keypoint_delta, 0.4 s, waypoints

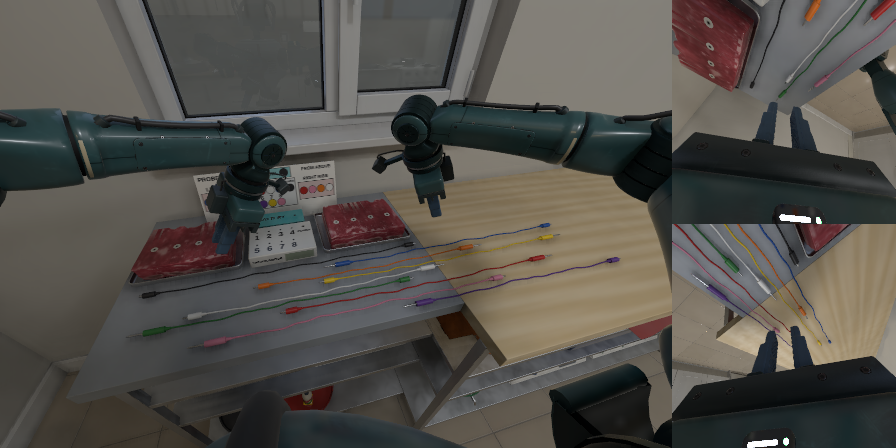R 215 308 442, 42 90 12, 11 -19 98, 20. L -218 320 342, -50 85 -15, 52 15 -84, 20. Base. Head -14 39. Camera 508, 0 63 78, 100 0 0

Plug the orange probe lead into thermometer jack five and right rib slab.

R520572524569455519538469518 L569561535444458489466470500
